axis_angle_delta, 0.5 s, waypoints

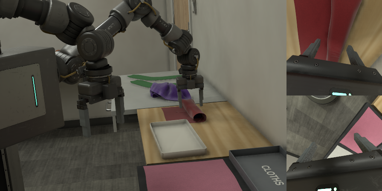R 453 59 202, 0 0 -100, 0 100 0, 110. L 235 771 45, 0 0 -100, 73 69 1, 78. Base. Camera 1195 -619 532, -64 73 -25, 76 65 -7

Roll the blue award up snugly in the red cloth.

right position: 0.0 0.0 0.0
left position: 0.0 0.0 -0.1; rotation: 0.70 -0.71 0.00 5.7; gripper: 2.1
base: 0.0 0.0 0.0
